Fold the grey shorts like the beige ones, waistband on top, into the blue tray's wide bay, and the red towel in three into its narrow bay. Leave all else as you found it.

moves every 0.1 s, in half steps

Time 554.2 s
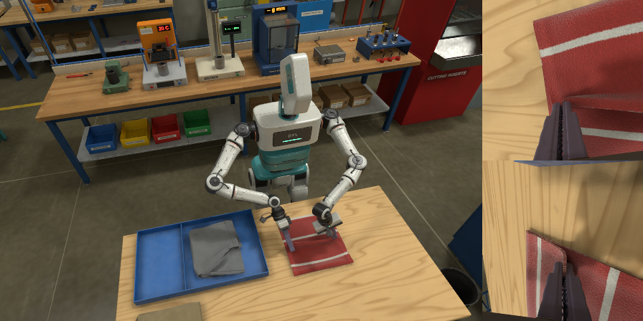C544 R551837432533574442491564576008e458765482 L607837449540591505411540480003e630757499

R500498502 L502500500
L502500500500500500512
R502498502
R499498504502500500508 L502498500500500500504
R499498504 L502498502
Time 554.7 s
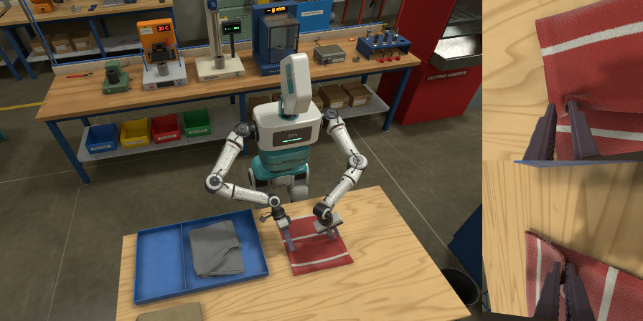C544 R551837432533575442491563577008e458765482 L608836449540591505411541480019e630757499

R499498504 L502498502
R498498508502500500500 L504498501500502500500
R497498514 L504496501500504502503
R496498520504500501500e498490498 L503492503
R495500525505500503500 L505488505500504502500
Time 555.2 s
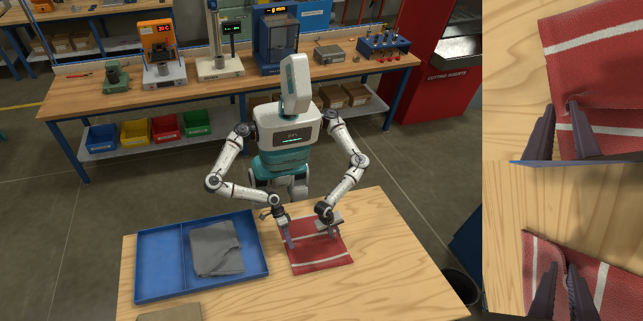C544 R550836436532576444491562578016e457763482 L609835450540592504410540482022e633756500

R492500527505500503500 L505488505499504504500
R492498529505500503500 L505486505499504504503
R494498527507500504500 L505484505499508504500
R495496525509500506503 L503484507501514504500
R495492523510502508500 L502484511503520507500
